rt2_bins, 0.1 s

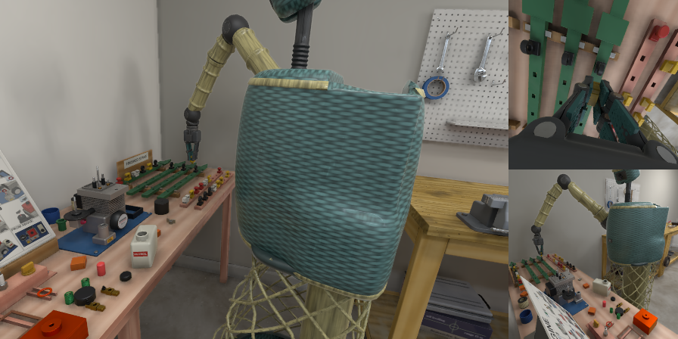R 713 -448 132, -1 0 -100, -98 -21 1, 12. Base. Camera -151 749 529, 36 -88 -29, -91 -40 7

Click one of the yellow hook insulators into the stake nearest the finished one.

0 145 136 128 128 128 128 254 128 128 128
